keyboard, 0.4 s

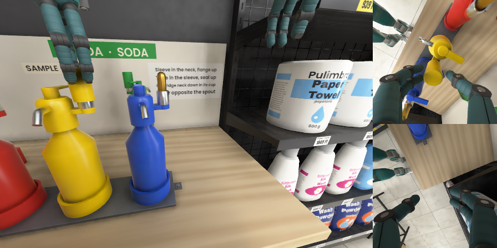R 190 -65 298, -1 100 0, 17 0 98, 59, tips 0 -39 145, 12 38 147, -12 37 147. L -198 4 258, 0 100 -1, -66 0 75, 43, tips 0 30 145, 12 -30 147, -12 -30 146. Base. Camera 301, 0 37 93, 100 0 0

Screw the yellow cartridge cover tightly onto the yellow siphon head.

L> s1 q45 x4 thumb 0 -3 0 index 0 4 0 middle 0 4 0
